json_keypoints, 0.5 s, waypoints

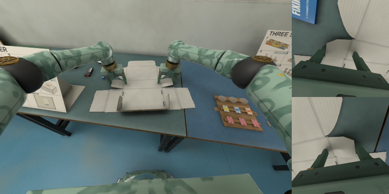R 635 -159 19, -1 9 -100, -3 -100 -9, 81. L 639 141 21, 0 -11 -99, -1 -99 11, 82. Base. Camera 181 -4 470, 60 -4 -80, -6 -100 0
{"right": {"points": [636.3, -169.7, 138.4, 636.7, -108.1, 23.6, 633.9, -209.0, 14.2]}, "left": {"points": [639.1, 154.6, 140.4, 639.1, 90.7, 26.8, 639.9, 191.9, 15.5]}, "base": [0.0, 0.0, 0.000]}

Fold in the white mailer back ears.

{"right": {"points": [636.4, -181.0, 170.3, 636.5, -114.2, 63.4, 634.5, -188.8, 44.5]}, "left": {"points": [638.4, 166.7, 171.9, 637.8, 97.8, 66.3, 638.9, 172.1, 45.9]}, "base": [0.1, 0.0, 0.000]}
